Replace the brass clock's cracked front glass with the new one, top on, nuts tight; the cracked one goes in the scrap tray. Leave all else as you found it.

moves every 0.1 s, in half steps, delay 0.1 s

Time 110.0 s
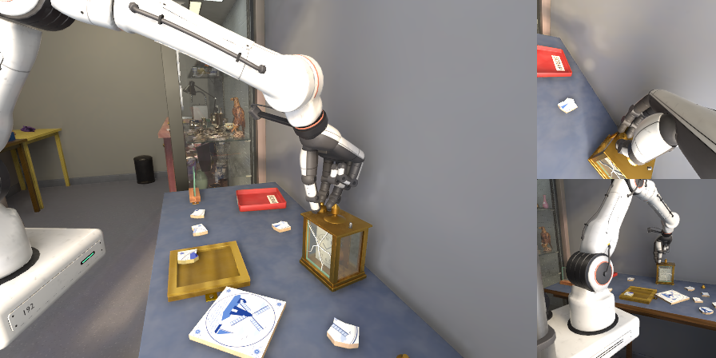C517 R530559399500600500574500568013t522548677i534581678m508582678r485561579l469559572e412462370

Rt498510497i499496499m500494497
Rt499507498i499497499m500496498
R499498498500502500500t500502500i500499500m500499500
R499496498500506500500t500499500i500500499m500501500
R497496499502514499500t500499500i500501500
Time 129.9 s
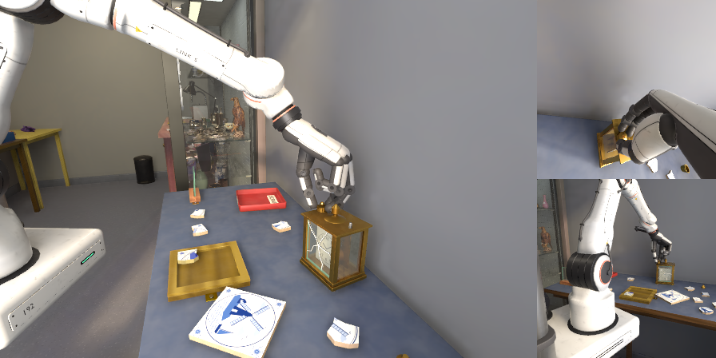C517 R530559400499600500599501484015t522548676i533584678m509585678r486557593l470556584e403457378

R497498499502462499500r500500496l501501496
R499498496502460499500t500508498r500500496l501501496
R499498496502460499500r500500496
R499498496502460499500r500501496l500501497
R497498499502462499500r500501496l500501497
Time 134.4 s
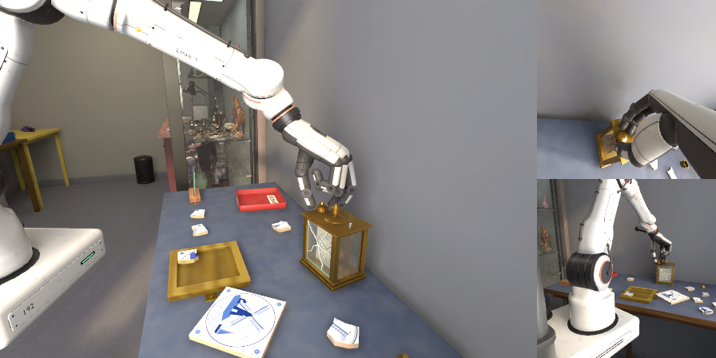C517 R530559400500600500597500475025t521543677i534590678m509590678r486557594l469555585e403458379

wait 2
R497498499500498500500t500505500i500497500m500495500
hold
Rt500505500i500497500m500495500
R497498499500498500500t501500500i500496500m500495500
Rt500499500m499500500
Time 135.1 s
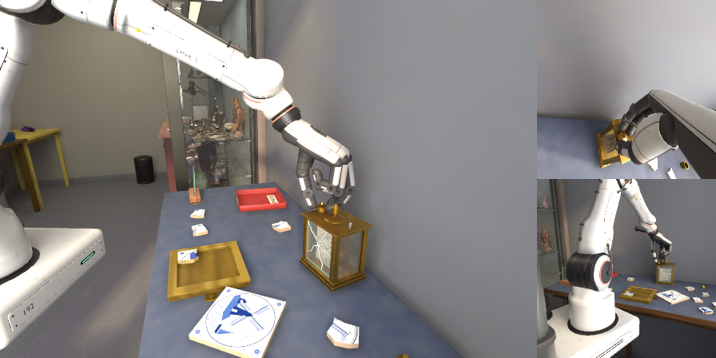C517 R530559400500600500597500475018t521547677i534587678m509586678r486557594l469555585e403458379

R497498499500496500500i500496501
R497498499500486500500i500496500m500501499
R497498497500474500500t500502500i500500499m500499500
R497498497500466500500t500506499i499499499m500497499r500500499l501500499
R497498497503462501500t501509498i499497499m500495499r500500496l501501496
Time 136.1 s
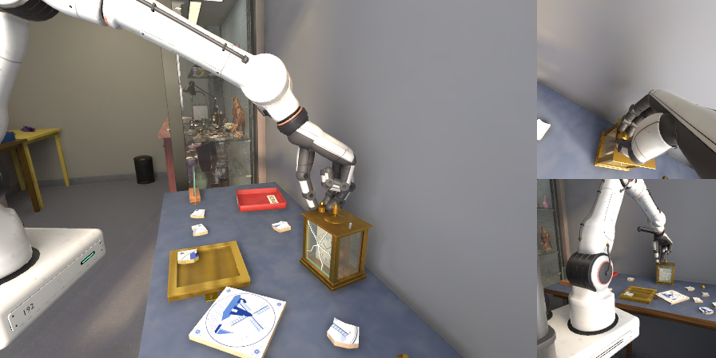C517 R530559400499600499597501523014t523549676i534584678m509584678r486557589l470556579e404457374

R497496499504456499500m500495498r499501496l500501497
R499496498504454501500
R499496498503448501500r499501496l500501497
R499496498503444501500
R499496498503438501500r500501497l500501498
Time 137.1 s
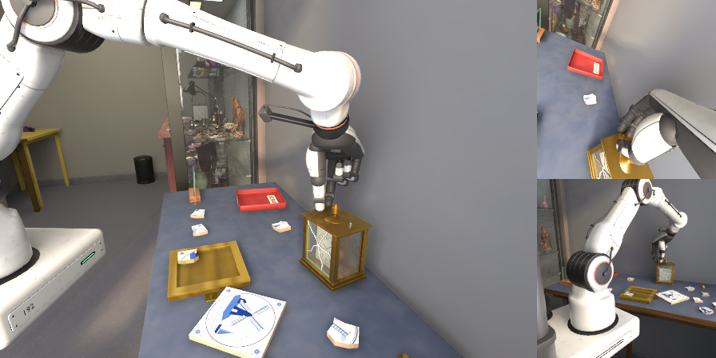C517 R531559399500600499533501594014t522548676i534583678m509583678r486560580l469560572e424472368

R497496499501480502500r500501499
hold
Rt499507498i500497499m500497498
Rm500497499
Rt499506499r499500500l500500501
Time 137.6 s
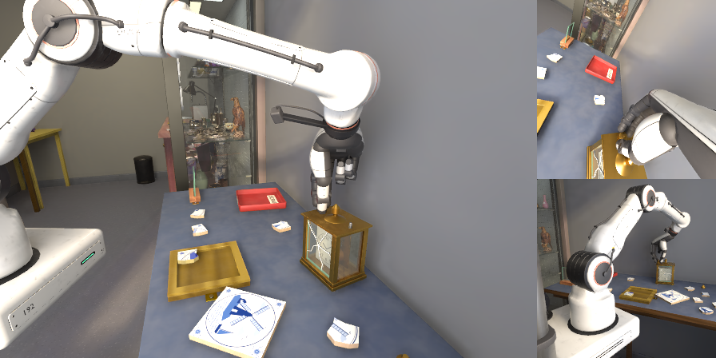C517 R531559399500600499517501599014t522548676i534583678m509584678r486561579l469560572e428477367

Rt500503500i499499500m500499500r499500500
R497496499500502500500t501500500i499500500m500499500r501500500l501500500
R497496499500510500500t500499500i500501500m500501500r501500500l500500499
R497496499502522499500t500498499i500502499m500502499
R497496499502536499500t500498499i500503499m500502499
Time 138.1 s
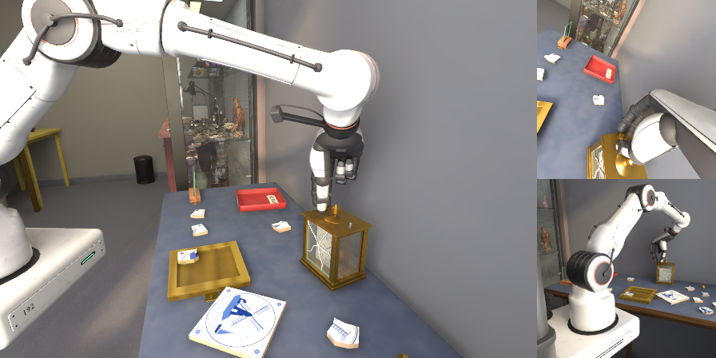C517 R531559399499600499520501598016t522547677i534584678m509585678r487561580l469560572e428476367

R497496499500550500500t500497500i500504500m500504500
R497496499497560499500i500504501m500504500r499499502l501500502
R497498499499564498500r499498506l501499504
R496498501499564498500l502497508
R496498501499560496500i500501500r500498509l501498504
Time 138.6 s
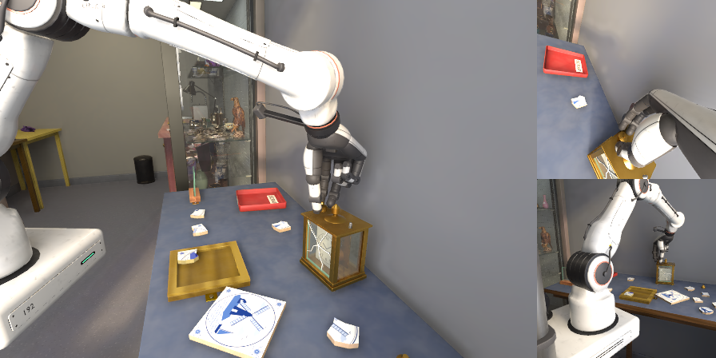C517 R531559399498600501568501574025t522543677i534589678m509590678r486559583l469559574e413463369

R498496501497556497500l501498507
R496496499497550499500r500499507l501499506
R498498501497546499500r500500503
R498498501497542499500r500500502
R498498501497540499500r500500501
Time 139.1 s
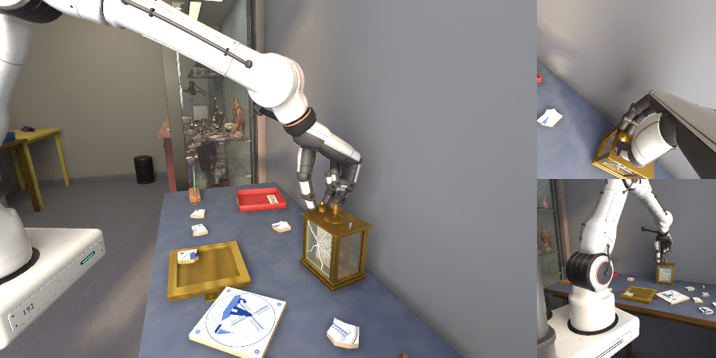C517 R530559400499600501594501533026t522543677i534590678m509590678r486557593l470556584e405458373

R498496501497540499500
R496498501497540499500
R498498501497540499500
R498498501497542499500
R499498498497538499500
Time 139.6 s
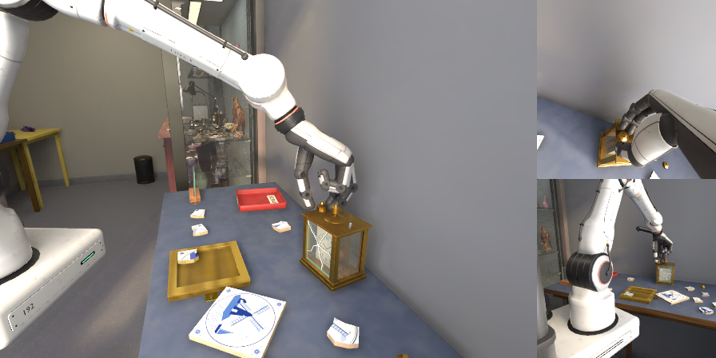C517 R530559400499600501600501499026t522543677i534590678m509590678r486557594l470556584e403457376

R499498498497532499500
R500498500497520499500
hold
R497498499498502501500
hold
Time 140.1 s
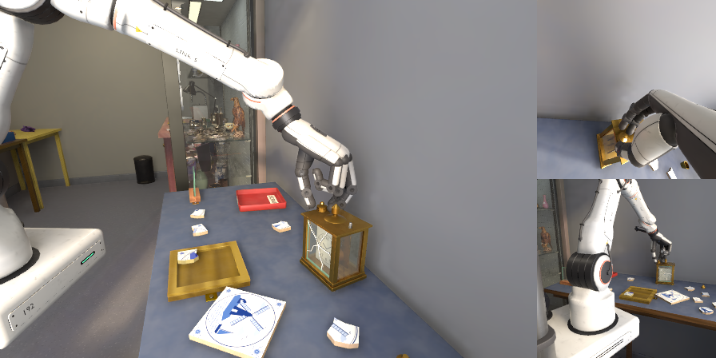C517 R531559400500600501597500475026t522543677i534590678m509590678r486557594l470556584e403458379

Rt500501500
Rt500506500i500495500m500496500
R497500499500498500500
Rt500506500i500495500m500496500
R497498499500498500500t499500500i500495500m500496500
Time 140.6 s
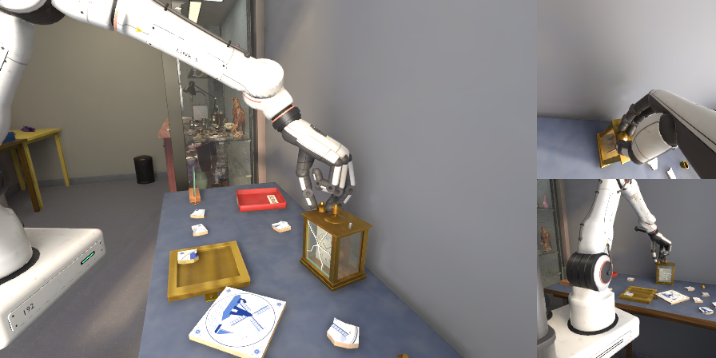C517 R530559400500600500597500475017t522547677i534585678m509587678r486557594l470556584e403458379

Ri500495500m500499500
R499498496500498500500t500504499i500499500
R497500497500490500500t501509498i499499499m500498499r500500498l500500499
R497500497500480500500t501512497i499498498m500497498r500500496l500500496
R497498497500470500500t501509498m500497499r500500496l501500496
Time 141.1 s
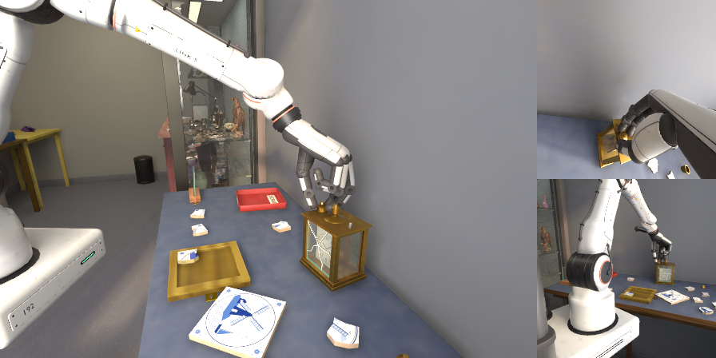C517 R530559400500600500599500483015t522549677i534584678m509585678r486557592l470556583e403457378

R499498498502462499500i499496499r500500496l501501496
R499498498502458499500t500510497i499495499m500496499r500500496l501501496
R499498496502458499500r500501496
R499498496502460499500r500501496l500501497
R499498498502462499500r500501496l500501497
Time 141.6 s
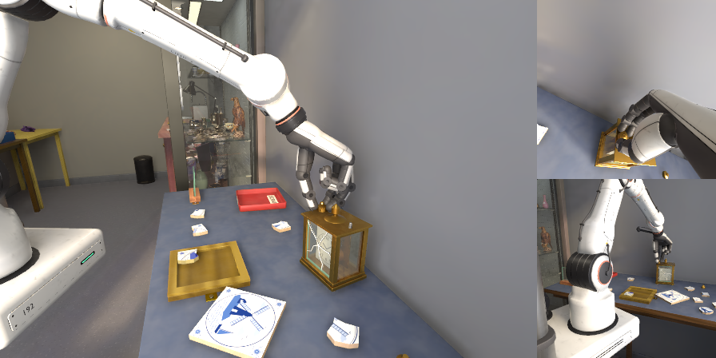C517 R530559400500600499599501517014t522550677i534584678m509585678r486557586l470557577e403457375

R499498498503458501500
R499498498503456501500r499501496l500501497
R499498498504454499500
R499498498504450499500
R501498497503444501500r500502499l500501499
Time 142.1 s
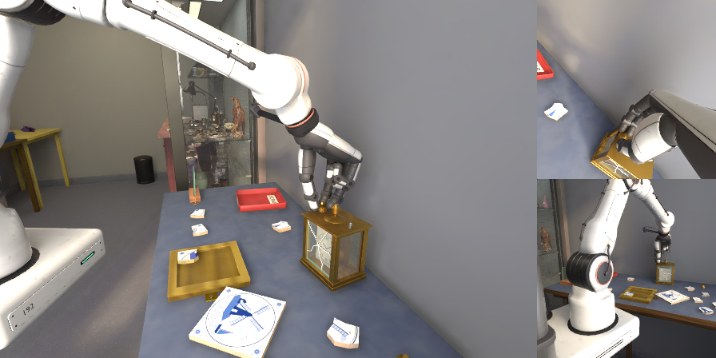C517 R530559400500600499583501555014t522549677i534584678m509585678r486558581l469559573e408459372

R501498497503440501500
R499496498504436501500
R499496498504436501500t499510497r499502499
R499498498503442501500
R500498500501452502500
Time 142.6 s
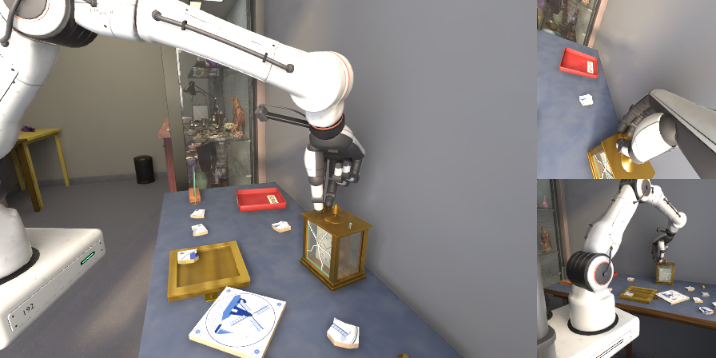C517 R530559399500600499540500592014t522549677i534584678m509585678r486561580l469560572e420468368

R500498500501464502500
R499498498503476501500
hold
hold
hold
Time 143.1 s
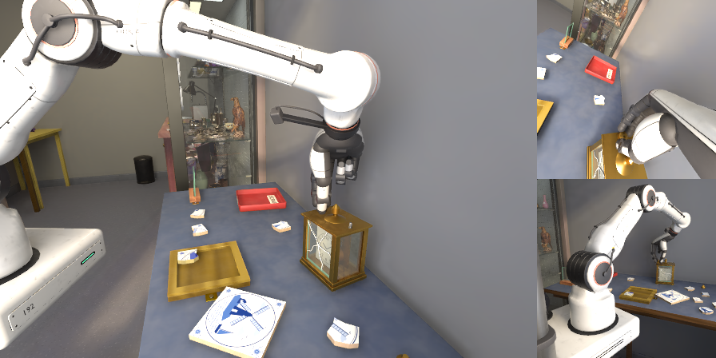C517 R531559399500600500517500599014t522549677i534584678m509585678r485561579l469560572e428476367

Rt499505499i500498499m500498499
R498496501500504500500t500501500i500499500m500499500
R498496501500514500500t500499500i500501500m500501500
R498496501500526500500t500499500i500502500m500502500
R497496499500540500500t500498500i500503500m500503500
R497496499499552498500t500498500i500503500m500503500
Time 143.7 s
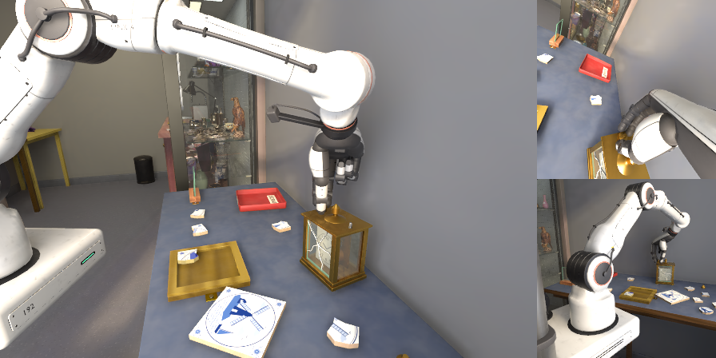C517 R531559399499600500528500596017t522547677i534585678m509586678r485561579l469560572e426474367

R496496499499562498500t500496499i500504500m500503500r500499502l500499502
R496496499499564498500r500500505l501497507
R496498501499564498500r500498506l501498505
R498498501497560499500r501495506l501498507
R497498499497552497500r500497507l500500504
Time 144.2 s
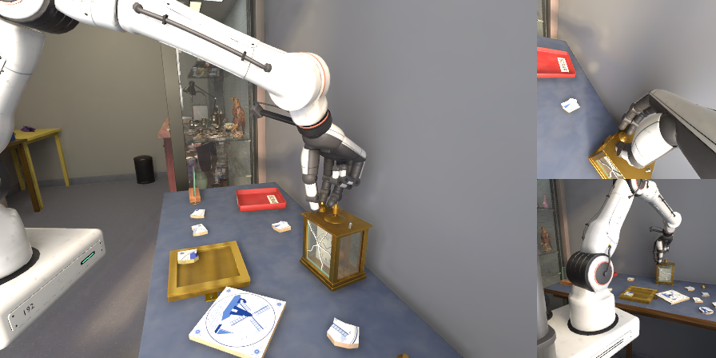C517 R530559400499600501575500566026t522543676i534589678m509590678r485560584l469557577e412462370

R498496501497546497500r500499507l500500504
R496496501497544499500l501500502
R498498501497542499500r500500503l501500502
R497498499497540499500l501499501
R497496499497538499500l501499501
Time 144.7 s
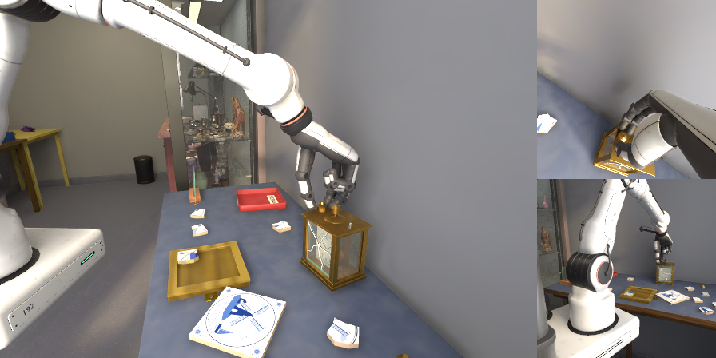C517 R530559400499600501596501527026t522543676i534590678m509590678r486557593l469557583e405458373

R496498501497538499500l501499501
R498498501497542499500
R500498500497542499500
R499500498497538499500
R499500498497528499500
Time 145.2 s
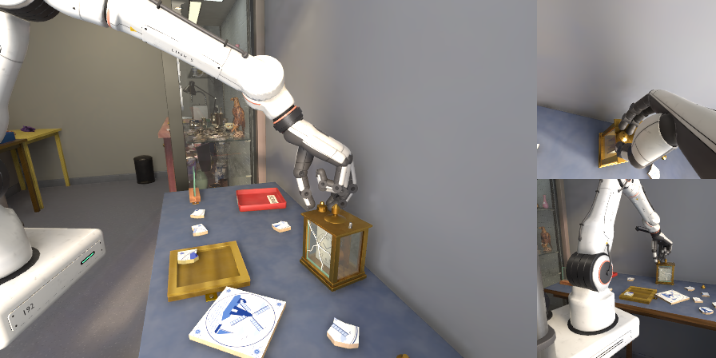C517 R530559400500600501599500488026t522543676i534590678m509590678r486557594l470556584e403457377

R499498498498516501500
R499498496498506501500
R497498497
hold
hold
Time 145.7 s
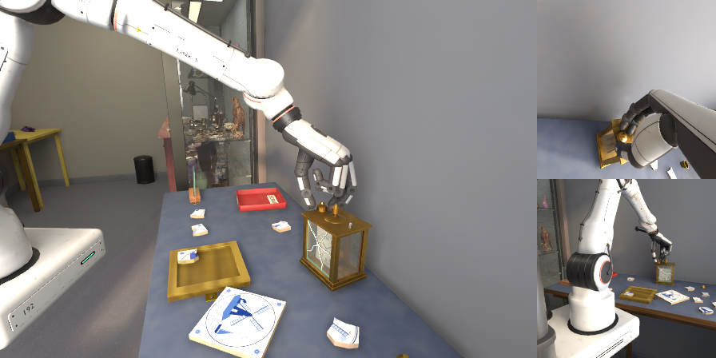C517 R530559400500600501597500475026t522543676i534590678m509590678r486557594l470556584e403458379

hold
Rt499504501i500495500m500495500
R497498499500498500500
Rt500504500i500494500m500495500
R497498499500498500500t500506500i500494500m500495500
Rt500506500i499494500m500498500
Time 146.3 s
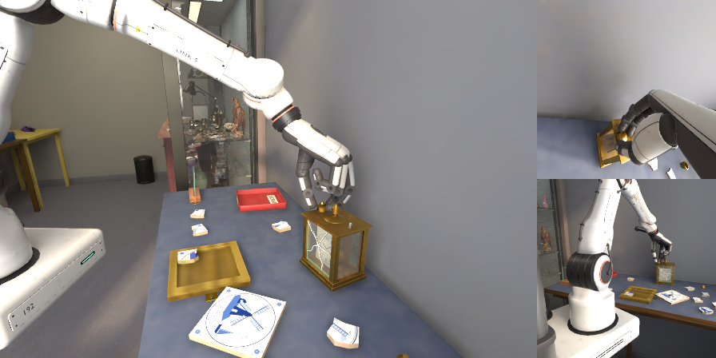C517 R530559400500600500597500476017t521547677i534584678m509585678r486557594l470556584e403458379

R497498499500496500500t500502499i499498499
R497500499500486500500t501506497i499498498m499497498r500501498l500500499
R497500499500474500500t501509497i499496498m499495498r500500496l501500496
R497498497500466500500t501507498m500496498r500500496
R497498497502460499500t500507498r500500496l501501496
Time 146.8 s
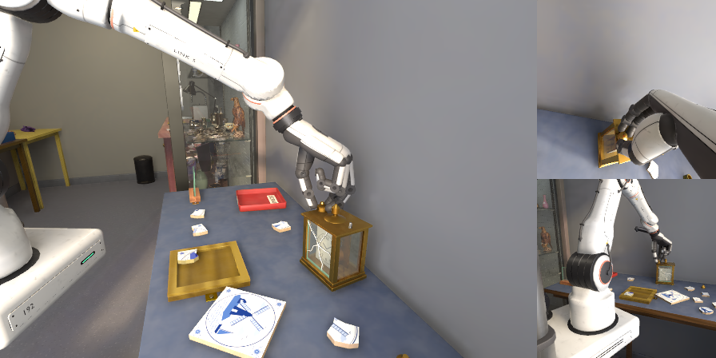C517 R530559400500600499600500493014t522549676i534584678m509584678r486557590l470556581e403457377

R497498499503458501500t500509498i499494498m500496498r500500496l501501496
R499498498503460501500r500501496
R499498498502460499500t500508498r500501496l500501497
R497498499502460499500r500501496l500501497
R497498497502460499500
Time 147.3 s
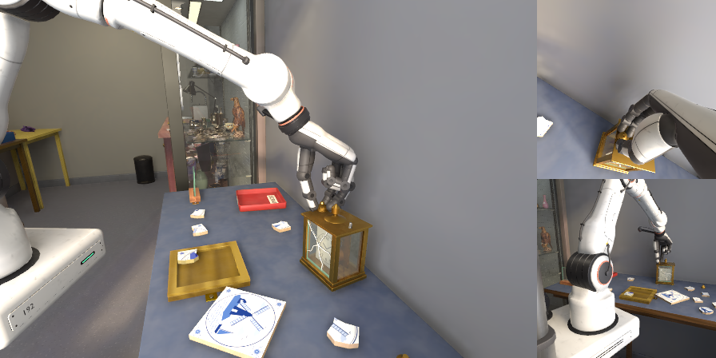C517 R530559400500600499596501528014t522548677i534583678m509584678r486557585l470557576e404458374

R499498498503458501500r500501496l500501497
R499498498504454501500
R499498498504448501500
R499496498502442499500t499509497r499502498l500501499
R499498498503438501500
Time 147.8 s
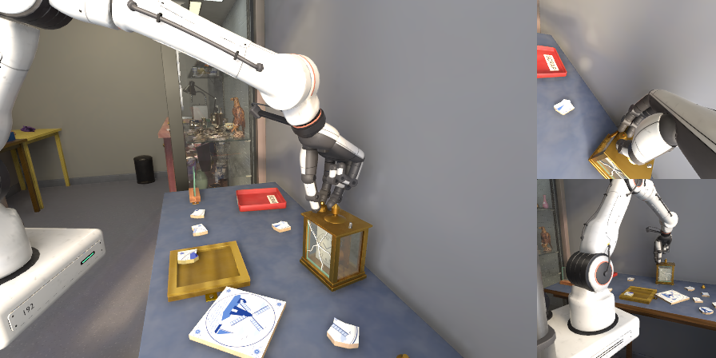C517 R531559400500600499570501571014t522548677i534583678m509583677r486559580l469559573e413463370

R499498498503434501500
R499498496503440501500
R497496499503448501500
R499498498503458501500
R499498498501468504500
